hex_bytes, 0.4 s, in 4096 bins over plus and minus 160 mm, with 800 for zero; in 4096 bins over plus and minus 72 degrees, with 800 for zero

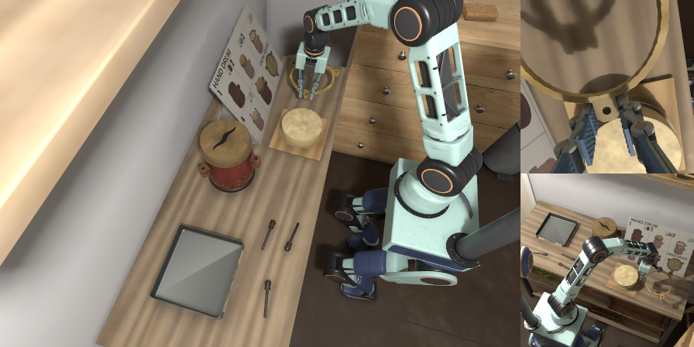R 149 836 788, -1 100 0, 96 1 -29, 25. Base. Camera 950, -2 88 48, 100 2 0

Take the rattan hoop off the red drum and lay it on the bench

966869ABC800800800FFF800800800
